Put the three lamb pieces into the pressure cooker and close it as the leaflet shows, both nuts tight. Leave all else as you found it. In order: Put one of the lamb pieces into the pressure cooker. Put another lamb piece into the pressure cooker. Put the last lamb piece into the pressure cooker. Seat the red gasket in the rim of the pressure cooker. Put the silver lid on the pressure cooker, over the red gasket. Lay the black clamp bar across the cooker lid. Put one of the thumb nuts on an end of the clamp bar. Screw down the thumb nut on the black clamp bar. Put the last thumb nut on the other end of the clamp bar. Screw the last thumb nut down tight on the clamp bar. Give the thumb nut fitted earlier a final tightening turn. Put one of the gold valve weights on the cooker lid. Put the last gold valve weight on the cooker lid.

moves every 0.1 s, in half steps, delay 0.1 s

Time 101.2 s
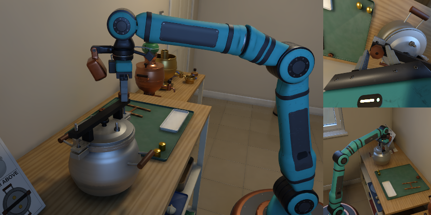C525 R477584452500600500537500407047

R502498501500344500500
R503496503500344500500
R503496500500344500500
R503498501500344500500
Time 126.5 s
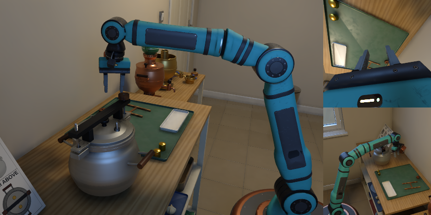C525 R461597495492599507405494470047

R454566630515462507500
R453566630515462506500
R452568628517460506500
R451572628517460507500
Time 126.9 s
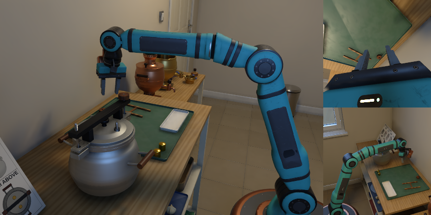C525 R453607515487598512413494451047

R453574626518462506500
R453576623516464506500
R455578619515466504500
R457580608513472503500
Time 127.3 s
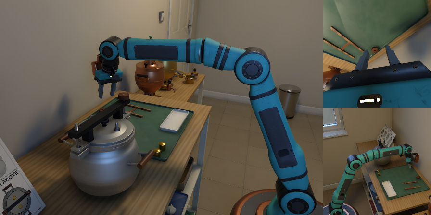C525 R446619535481597516425497434047

R465576592510480501500
R473566567507488501500
R482552545
R491534522
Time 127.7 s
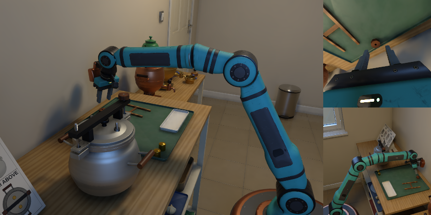C525 R440631549479596519432500426047

hold
hold
hold
hold
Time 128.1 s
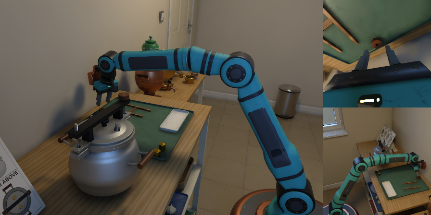C525 R439635551478596520433500426047

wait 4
R500496497
hold
hold
R499516499
R497536503500502500500
R496554504
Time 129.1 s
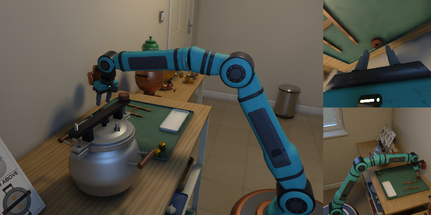C525 R439635550478596520433500426047

R494558505
R496550504
R497538503
R499522501
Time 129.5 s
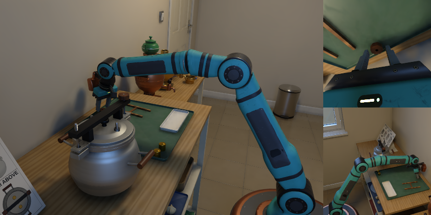C525 R438644551479596520432500426047

hold
hold
hold
R503498500500500500460
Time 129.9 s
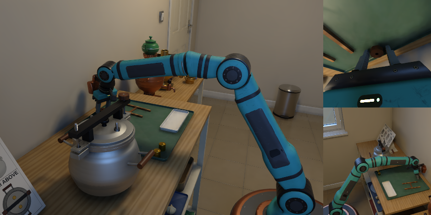C525 R437646552479596520432500427047

R501498499500500500460
R501498499500500500460
R501498499
hold
